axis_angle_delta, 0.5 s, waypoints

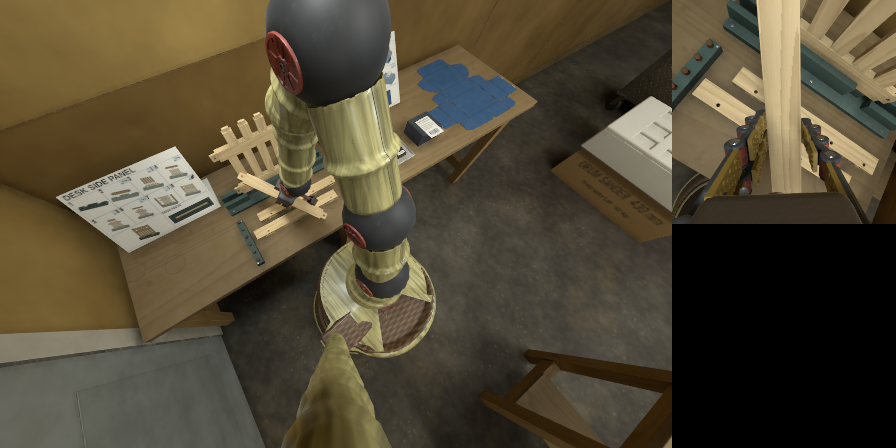R 482 29 196, 47 3 -88, 46 -86 22, 39. Base. Camera 21 155 951, 30 -25 -92, -63 -77 0

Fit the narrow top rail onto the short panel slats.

position: 3.5 1.6 6.7; rotation: 0.55 -0.43 -0.71 30.1; gripper: 3.0
base: 0.0 -0.1 0.0
